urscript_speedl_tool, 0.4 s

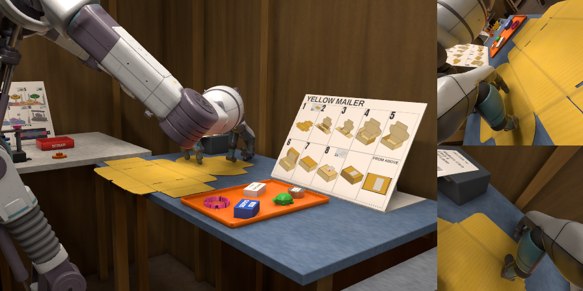R 80 359 1554, -8 99 -10, 67 13 73, 29, tips 24 24 133, 24 93 135, 8 54 93. L -96 340 1547, 20 97 14, -58 0 81, 44, tips 19 -14 152, 21 -103 153, 9 -54 93. Base. Camera 362, 0 19 98, 100 0 0

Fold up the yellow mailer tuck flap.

speedl(in_tool([0.005, -0.021, 0.004, 0.01, 0.00, 0.00]), a=5) # right
rq_move(192) # right
set_thumb([0.000, 0.000, 0.000]) # right
set_index([0.000, 0.000, 0.000]) # right
set_middle([0.000, 0.000, 0.000]) # right
speedl(in_tool([0.000, 0.000, 0.000, 0.00, 0.00, 0.00]), a=5) # left
rq_move(192) # left
set_thumb([0.000, 0.000, 0.000]) # left
set_index([0.001, 0.000, 0.002]) # left
set_middle([0.000, 0.000, 0.000]) # left
set_base([0.000, 0.000, 0.000])
